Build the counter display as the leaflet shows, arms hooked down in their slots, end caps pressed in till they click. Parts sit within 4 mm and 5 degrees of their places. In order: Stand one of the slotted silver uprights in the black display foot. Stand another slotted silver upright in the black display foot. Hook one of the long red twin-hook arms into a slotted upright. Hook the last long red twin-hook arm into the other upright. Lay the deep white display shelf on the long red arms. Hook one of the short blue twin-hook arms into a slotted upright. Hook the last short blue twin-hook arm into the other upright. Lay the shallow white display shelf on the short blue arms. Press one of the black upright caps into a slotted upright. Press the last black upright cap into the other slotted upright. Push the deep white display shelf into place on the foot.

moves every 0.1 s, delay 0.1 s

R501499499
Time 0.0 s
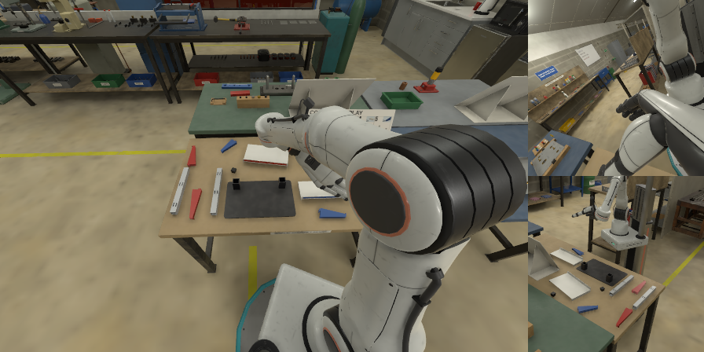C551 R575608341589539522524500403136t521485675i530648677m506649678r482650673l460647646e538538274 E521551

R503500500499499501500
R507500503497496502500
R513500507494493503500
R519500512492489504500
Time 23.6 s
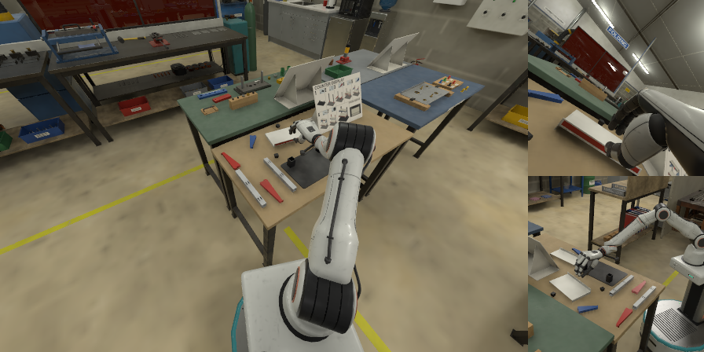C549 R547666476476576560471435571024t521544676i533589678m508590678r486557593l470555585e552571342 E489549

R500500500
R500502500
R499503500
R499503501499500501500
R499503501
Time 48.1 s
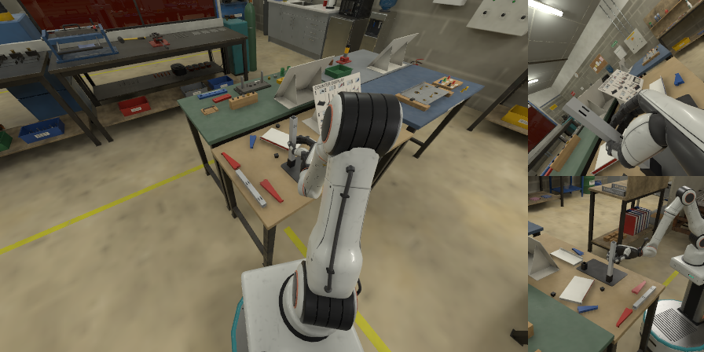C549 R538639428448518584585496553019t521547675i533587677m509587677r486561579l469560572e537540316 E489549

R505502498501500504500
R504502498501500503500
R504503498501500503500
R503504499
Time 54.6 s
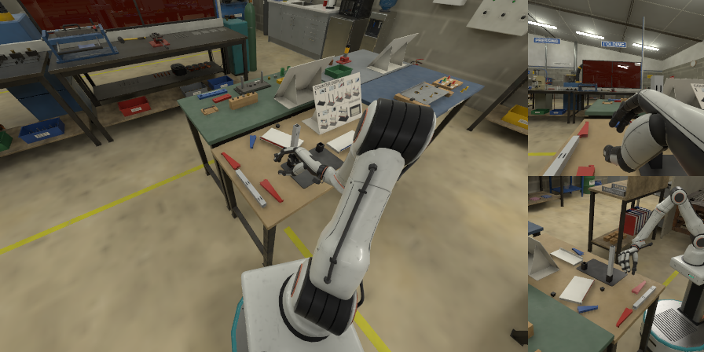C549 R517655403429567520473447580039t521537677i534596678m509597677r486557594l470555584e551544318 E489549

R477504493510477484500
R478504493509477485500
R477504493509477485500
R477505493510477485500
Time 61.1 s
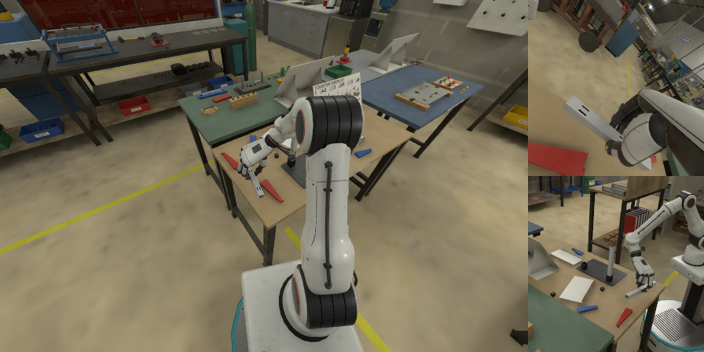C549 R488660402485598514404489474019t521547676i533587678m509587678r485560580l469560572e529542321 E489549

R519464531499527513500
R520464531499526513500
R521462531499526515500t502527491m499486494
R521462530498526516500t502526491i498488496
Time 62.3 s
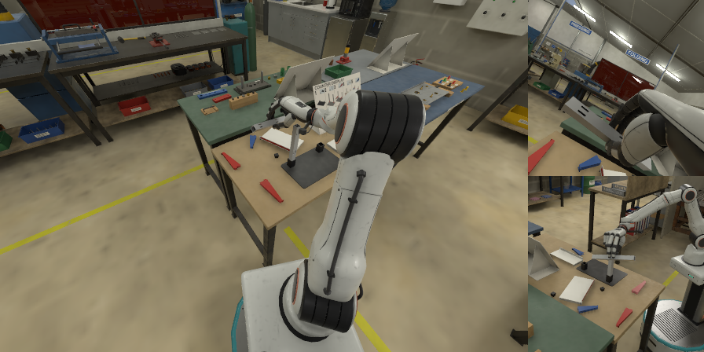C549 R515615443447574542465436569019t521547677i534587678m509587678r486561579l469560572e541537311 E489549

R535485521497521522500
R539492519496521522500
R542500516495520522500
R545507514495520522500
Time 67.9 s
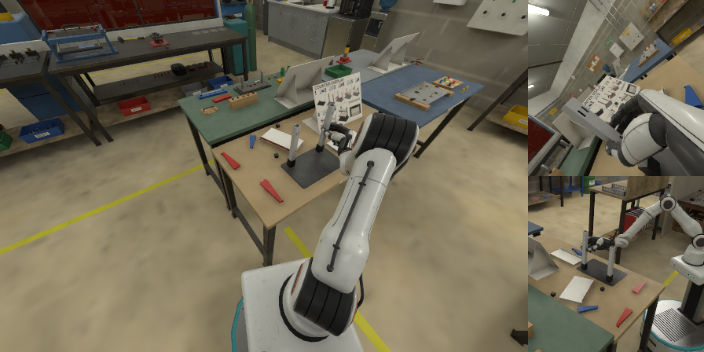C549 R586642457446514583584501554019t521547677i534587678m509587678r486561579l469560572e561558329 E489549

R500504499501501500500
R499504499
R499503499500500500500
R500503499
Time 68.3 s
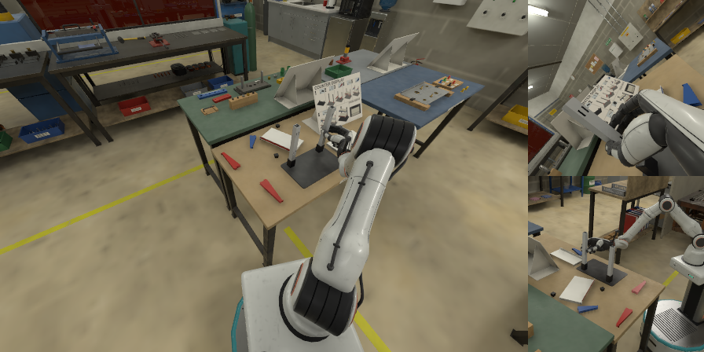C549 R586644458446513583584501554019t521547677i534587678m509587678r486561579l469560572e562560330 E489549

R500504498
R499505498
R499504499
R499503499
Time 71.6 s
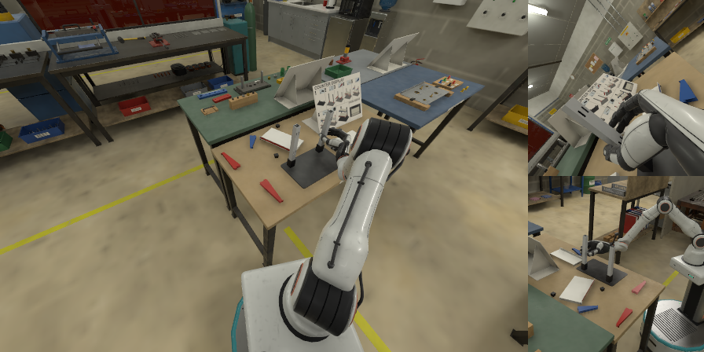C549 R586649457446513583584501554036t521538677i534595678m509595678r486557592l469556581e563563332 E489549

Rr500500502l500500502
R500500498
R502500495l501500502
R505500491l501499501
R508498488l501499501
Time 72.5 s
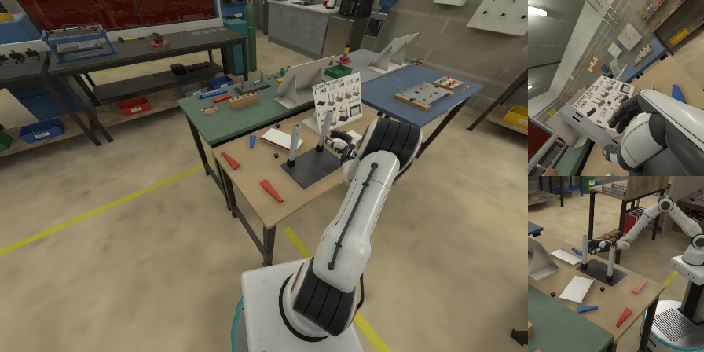C549 R591649450447513583584501554036t522538677i534595678m509595678r486557594l470555584e566560329 E489549

R502497494
hold
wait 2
R500499499t500494501i499508502m500495497
Rt499478503i496525504m498477480
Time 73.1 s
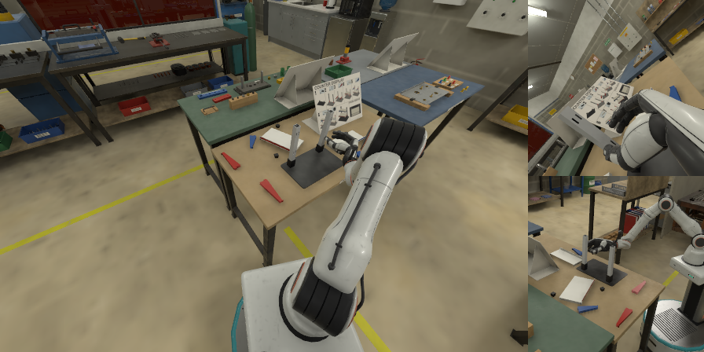C549 R591648449446513583584501554036t522538677i534596678m509595678r486557594l470555584e566560328 E489549

Rt500464502i494536502m499470457
Rt500457497i491536497m501476443
Rt501469495i492527494m502491454
Ri494515496m501497479
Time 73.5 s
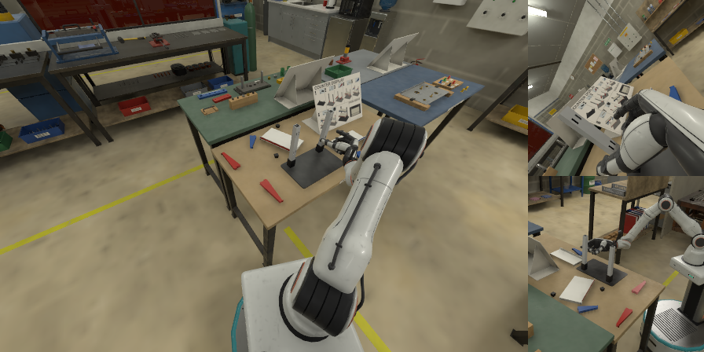C549 R592649449446513583584501554084t521494678i526638679m508562621r486557594l470555584e566560328 E489549

Rm500500492
Rm500501496
hold
Rt500507502i500498501
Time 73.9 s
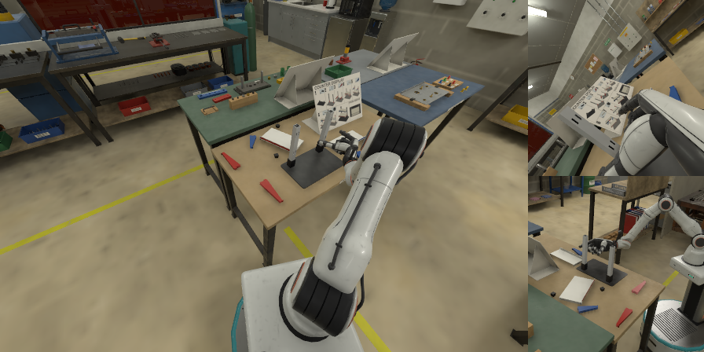C549 R592648449446513583584501554099t522485675i521649676m509562606r486557594l470555584e566560328 E489549

R496499497499500500500t500513502i500493502
R491499494496499499500t500516501i500489502
R484498489493499497500t500511500i500489501
R477497485490498496500t500509500i500494499
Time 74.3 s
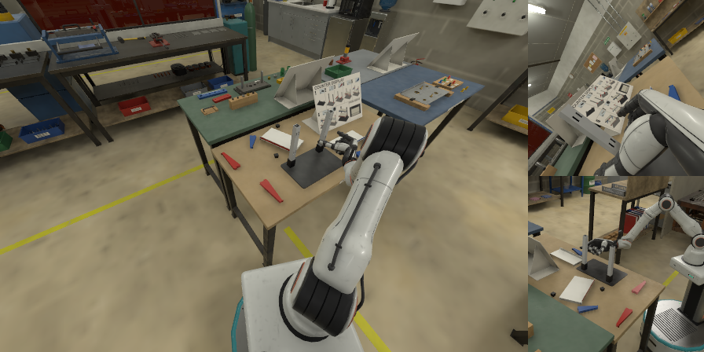C549 R589649447446517582584503554077t522500677i522635680m509562606r486557594l470555584e564556326 E489549

R469498479487497495500t499511500
R464498476485497494500t500512500i500495499
R461498473484496493500t500510499i500491499
R459498472483495492500t500508499i500490499
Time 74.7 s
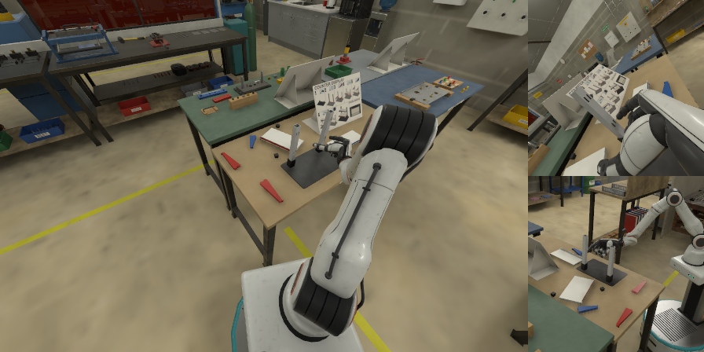C549 R575650438445537575583508556060t522513677i522628678m509562606r486557594l470555584e553543315 E489549

R460499472483495492500t500508495i500489500
R459499473483495492500t500509489i500487494
R459499473484495491500t501509484i500488488
R457498473484494491500t500504491i501489481
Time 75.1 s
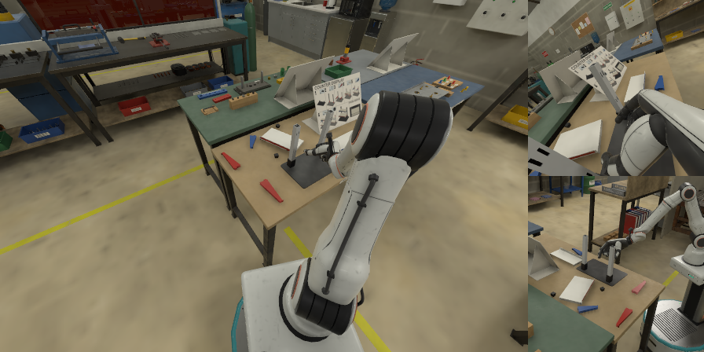C549 R558651426447560560581513558039t522526668i522610674m509562606r486557594l470555584e541533302 E489549

R457498474484494491500t501505490i502491486
R457499475484495490500t501505493i501496492
R457500479485495490500t501506494i500501501
R457502483486494491500t501509496i500496501m500500497r500500497l500500498
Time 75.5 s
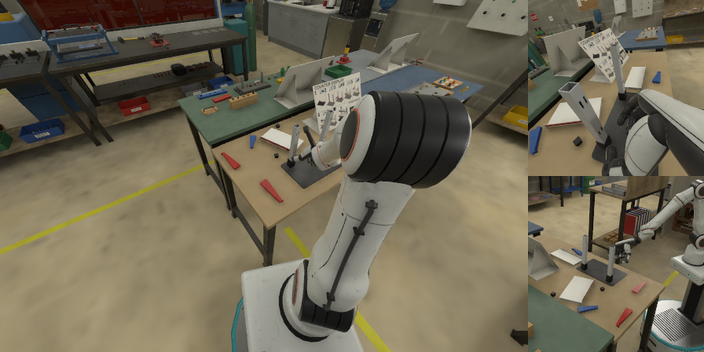C549 R540651414453578541579516559026t523533655i523600657m509562606r486557594l470555584e532528290 E489549

R454504488486494491500t500501500i500498499m500499500r500499500l500500501
R449505494486494490500t500500503i501496497m500500499r500500499l500500499
R447506501486494489500t500496501i500501498m500500501r500500501l500500501
R446507508486495489500i500501500m500500501
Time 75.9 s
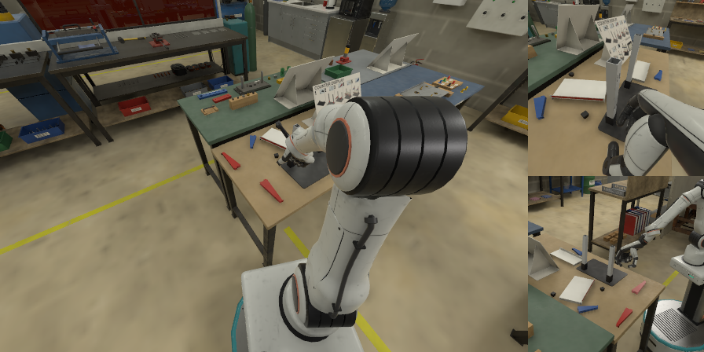C549 R522653410463591520577517561022t523536656i524597656m509562604r486557593l470555584e527529292 E489549

R447508514487496489500
R446509518488496489500
R446510519490497488500
R448510518492498489500
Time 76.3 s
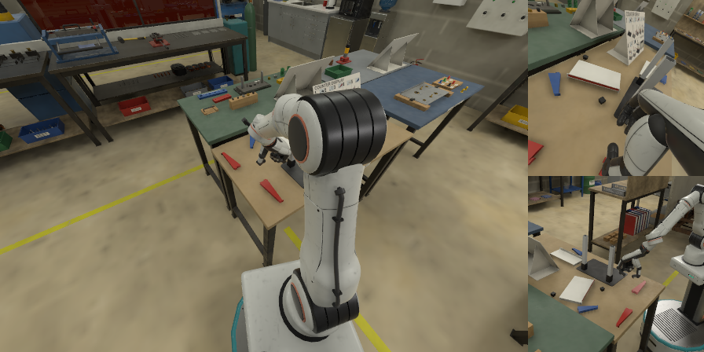C549 R500657416480598501577516562024t524534654i524599656m509562605r486557594l469555584e515537309 E489549

R450510517494499489500
R453510516495499490500
R454510515496499491500
R456510514497499492500
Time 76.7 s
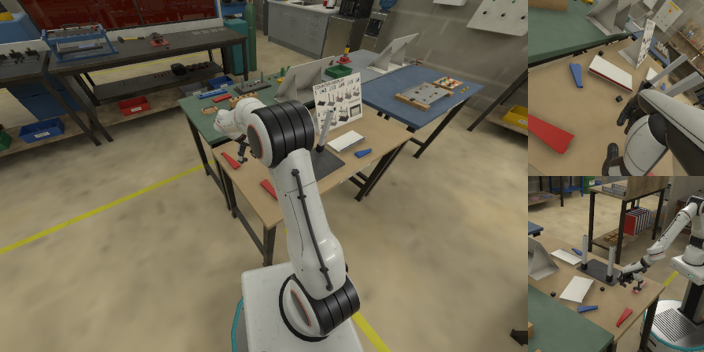C549 R480662423497599490578508562024t524534654i524599656m509562605r486557594l469555584e499551323 E489549

R460510512499499493500
R467509509500500494500
R476507506500500496500
R484504503500500498500
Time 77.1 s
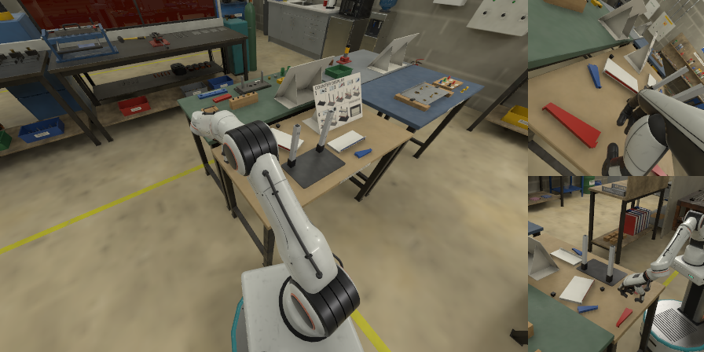C549 R464666428508599487579501561024t524534654i524599656m509562605r486557594l469555584e488566330 E489549

R491501502
hold
hold
hold
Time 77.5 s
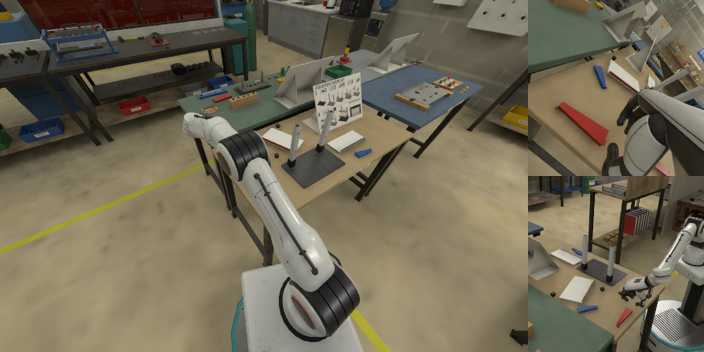C549 R461667429510599487579500561024t524534654i524599656m509562605r486557594l469555584e486569331 E489549

hold
hold
hold
R503500500
hold
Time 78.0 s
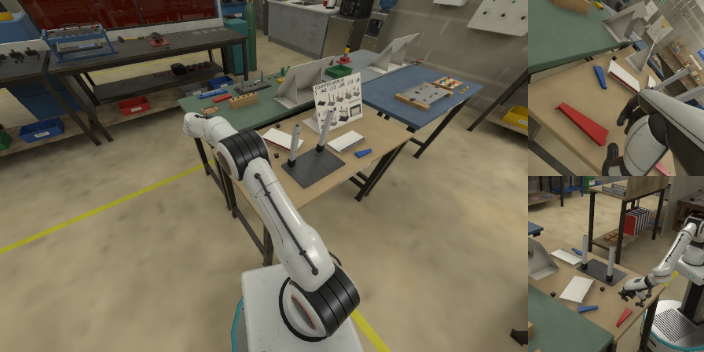C549 R461667429509599488579500562024t524534654i524599656m509562605r486557594l469555584e486569331 E489549

hold
hold
R500502502
R498506506
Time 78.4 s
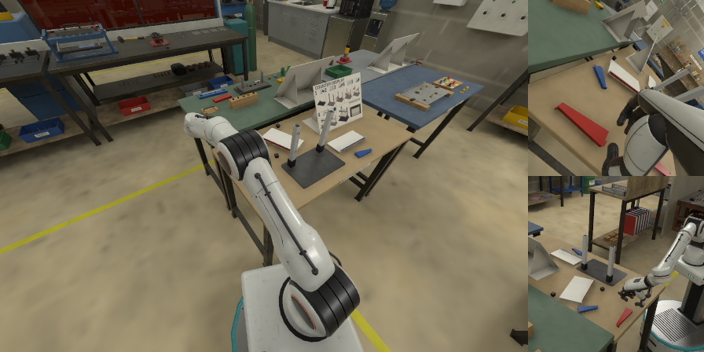C549 R461667430509599488579500562024t524534654i524599656m509562605r486557594l469555584e486569332 E489549

R494512512500499500500
R491516517
R491520518
R492519516501500500500
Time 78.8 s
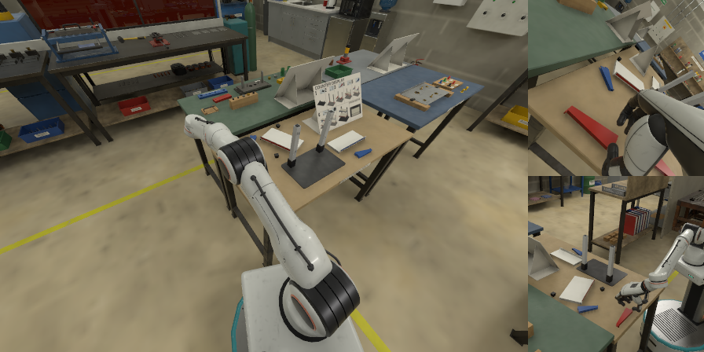C549 R458674437510599487578500562024t524534654i524599656m509562605r486557594l469555584e483582337 E489549

R494513512
R496508507
R499503503
hold
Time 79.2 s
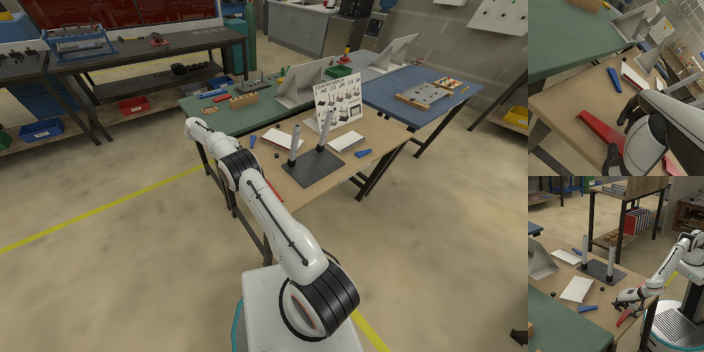C549 R456679440510599487578500562024t524534654i524599656m509562605r486557594l469555584e482591339 E489549

hold
hold
hold
R501501500
R501503500
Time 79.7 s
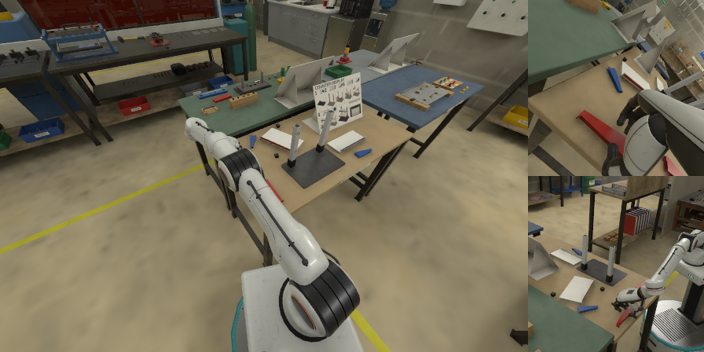C549 R456679440510599488578500562024t524534654i524599656m509562605r486557594l469555584e482591339 E489549

R501504500
R501503500
R501504499
R501504499
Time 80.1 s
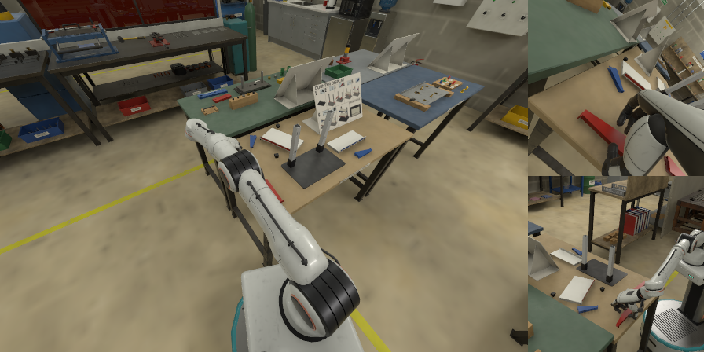C549 R456681441510599488578500562024t524534654i524599656m509562605r486557594l469555584e482592340 E489549

R501505499
R501504499
R501504499
R501502499
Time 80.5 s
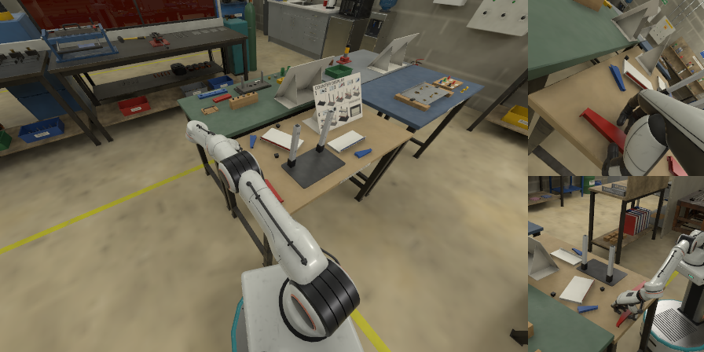C549 R456683441510599488578500562024t524534654i524599656m509562605r486557594l469555584e481593340 E489549

R501502499
R501502499
R501499499
hold
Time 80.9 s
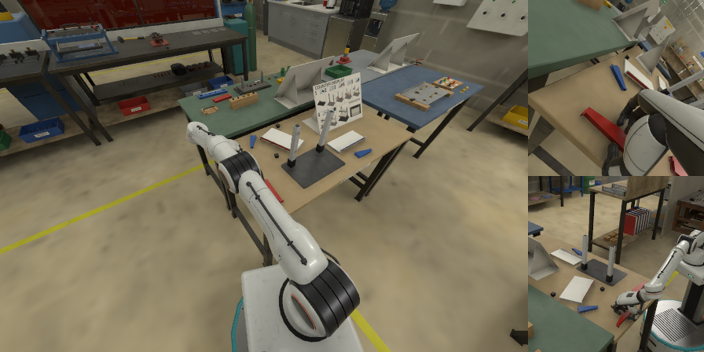C549 R456684441510599488578500562025t524534654i524599656m509562605r486557594l469555584e481593340 E489549

hold
Ri500501500
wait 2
Rt500502500i500500501
Rt501506500i501494500
Ri501490500
Rt500504500i500495500
Ri500496500
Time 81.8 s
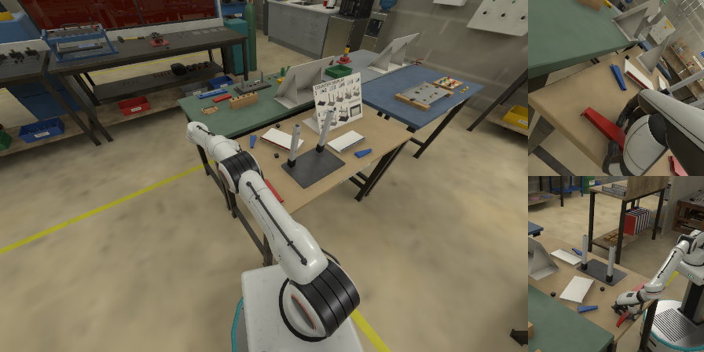C549 R456684441510599488578500562015t525540654i525591656m509561605r486557594l469555584e481593340 E489549

Rt499498500i500497500
Rt500501499i501496499m500500499r500500499l501500499
Rt501507497i502491496m500500496r500500496l501501497
Rt501514495i502487494m500500495l501501496
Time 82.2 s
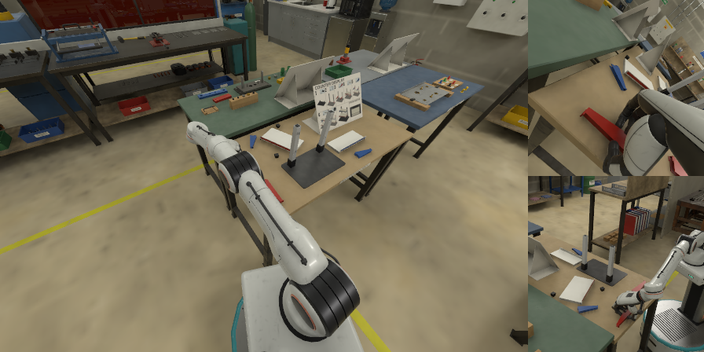C549 R456684441510599488578500562014t524540654i525589656m509561604r486557592l470556583e481593340 E489549

Rm500500495r500500496l501501496
Rt501515496i502486495m500500495r500500496l501501497
Rm500500496r500500496l501501497
Rt502513495i502487495m500500496r500501496l500501497
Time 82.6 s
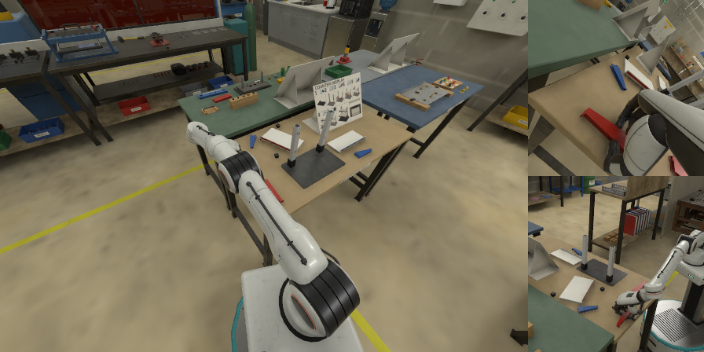C549 R456684441510599488578500562012t524541654i525588656m509561597r486557587l470557578e481593340 E489549

Rt502512495i502489495m500500496r500501496l500500497
Rt502510496i502490496m500500496r499501496l500501497
Rt501506498i501495498m500500496r499501496l500501497
R501498499t500503499i500497499m500501497l500501497
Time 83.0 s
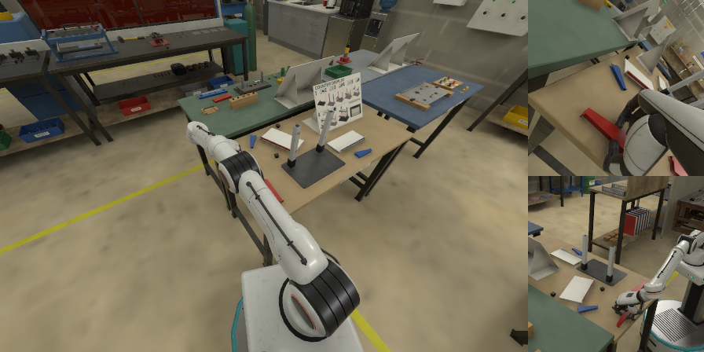C549 R456684441510599488578500562013t524540654i525588656m509562592r486558582l470559574e481593340 E489549

R501496499m500502498r500502498l500501499
R502492500m500502500r500502500
R504486501500499499500m500501501l501500501
R511480503499496498500l501499501
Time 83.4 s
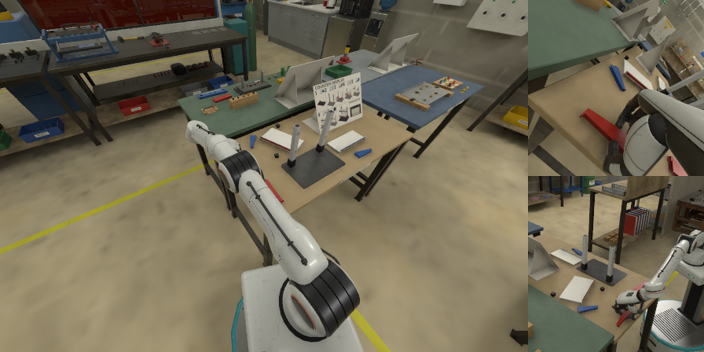C549 R456681441510599488578499563015t524540655i525589657m509564590r486560581l469559573e482592340 E489549

R518476505497494497500m500499502r500500501
R528474508495491495500m500500501
R537474510493489492500t501505498i501495498m500500499r499501499
R543474512493487491500t501506498i501494498l500501499
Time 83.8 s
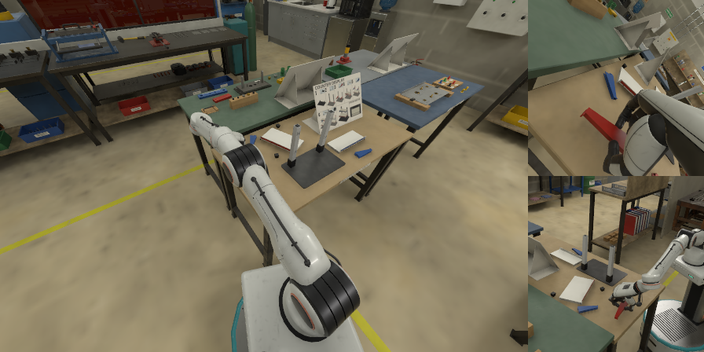C549 R468671444520596483569499572015t524540654i525589657m509563591r486560581l469558574e487585340 E489549

R545473512492486491500t501507498i501494497m500500498
R545473512492486491500t500508498i501493497r500501499
R545474512492486490500r500501499l500500499
R546474511492485490500
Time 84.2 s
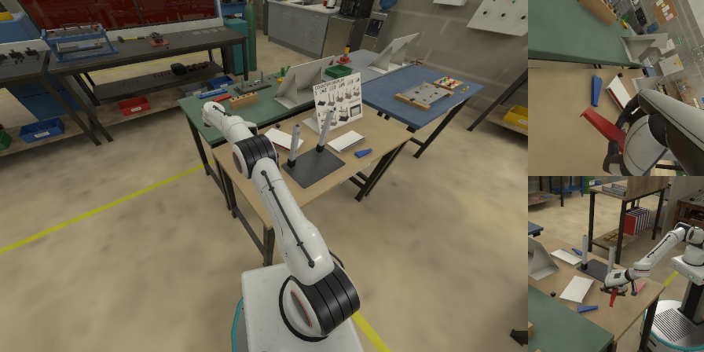C549 R489660449538590477552501586014t524540655i525588656m509563589r486561580l469560573e494578341 E489549

R545475510492485490500
R547474510492486490500
R546474510492486490500
R546474509492486490500
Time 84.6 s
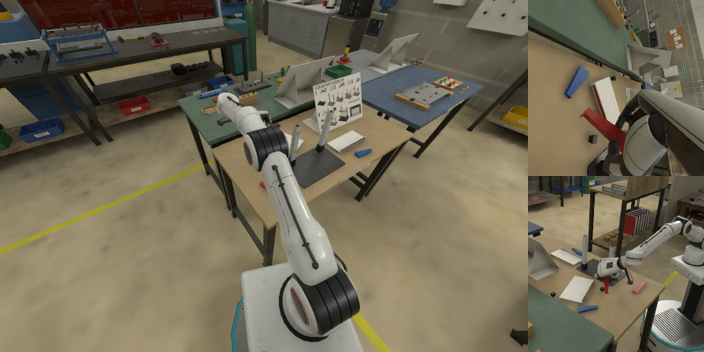C549 R509649453555580475532507594014t524540655i525588656m509563589r486561580l468559572e502571341 E489549

R546474508492486490500t501506498i501494498m500501499r500500499
R547475507491486490500
R546475505491486491500
R546475503491486490500
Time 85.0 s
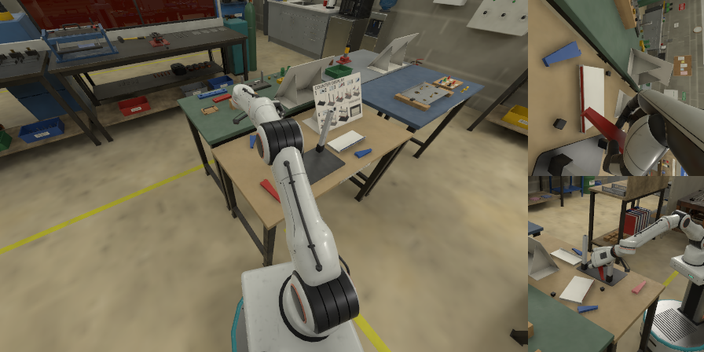C549 R530638456571567478513518598015t525540655i525588657m509564589r486561579l468559572e510565339 E489549

R546476501491486490500
R547477497489486489500
R548478492488487489500
R547480486488487489500
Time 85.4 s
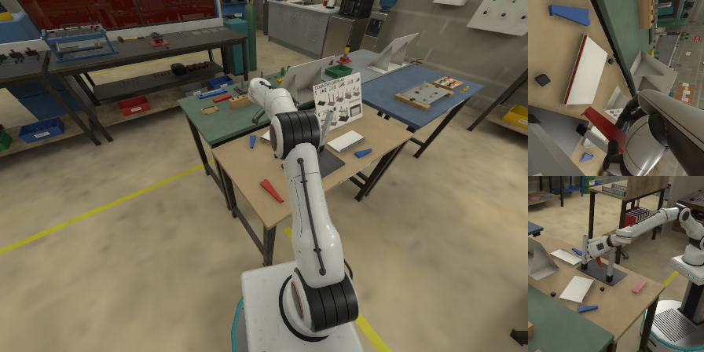C549 R552627455585551485496534594015t525540655i525588657m509564589r486561579l468559572e518557335 E489549

R546482481487487489500
R545486476485487488500
R546491473484487487500
R543497471483486486500
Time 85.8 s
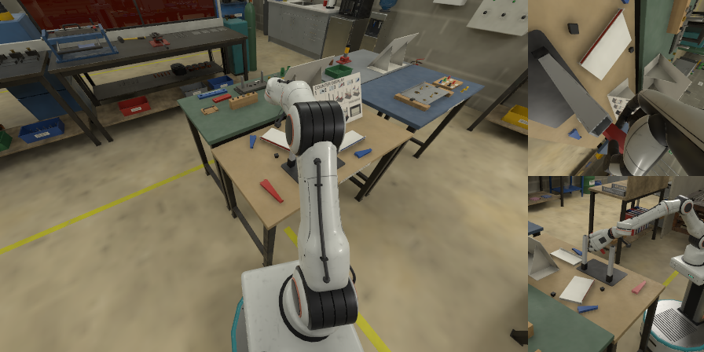C549 R572621445595532494486556582015t525540655i525588657m509564589r486561579l468559572e524547326 E489549

R538503472482485486500
R532511476481484486500
R527517481481484485500
R524524485480483485500
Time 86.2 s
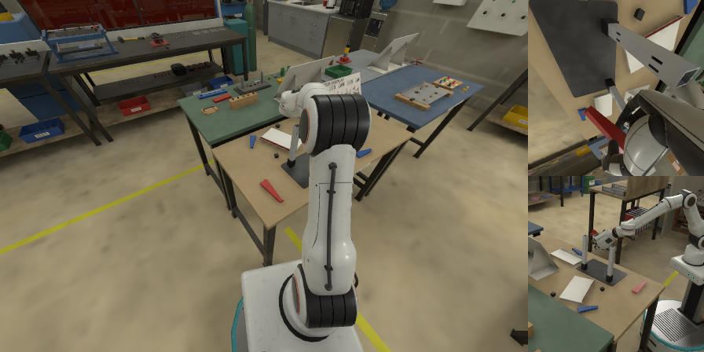C549 R586624436598512513483580558015t525540655i525588657m509564589r486561579l468559572e529542320 E489549

R520527491480483486500
R519531495480483487500
R517533498481483487500
R517533499481482488500
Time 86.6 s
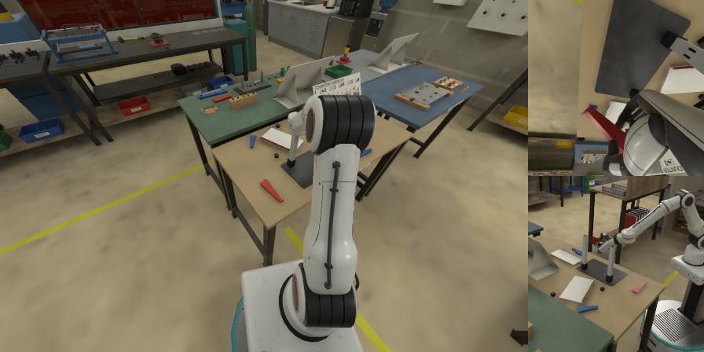C549 R594637435593500537489596527015t525540655i525588657m509564589r486561579l468559572e532544323 E489549

R516533501480482488500
R514531503482483489500
R510528505484485491500
R505522506488489493500
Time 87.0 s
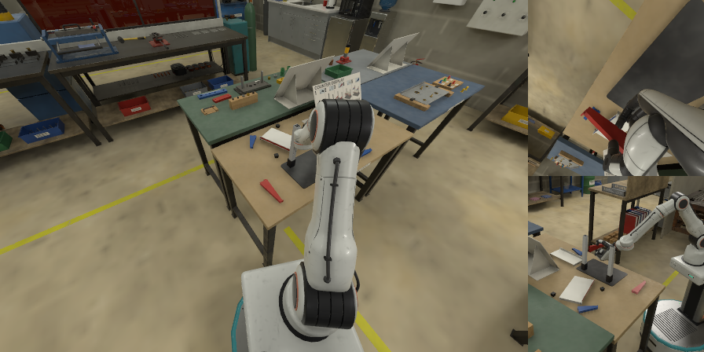C549 R600651438580499560503600498014t525540655i525588657m509564589r486561579l468559572e535549328 E489549

R500515508492493495500
R497508507496496498500
R496503506
R497500503
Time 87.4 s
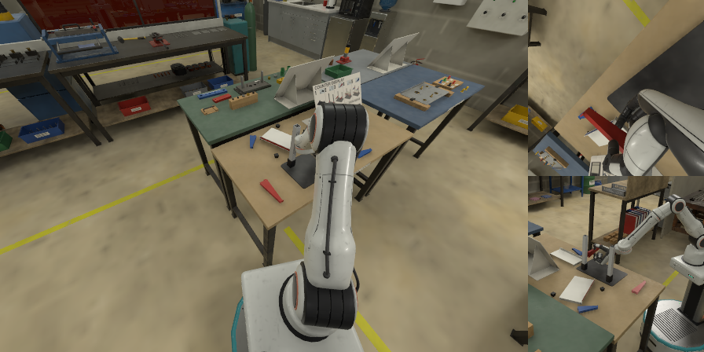C549 R599656441575500566508599491014t525540655i525588657m509564589r486561579l468559572e536553332 E489549

hold
hold
hold
hold
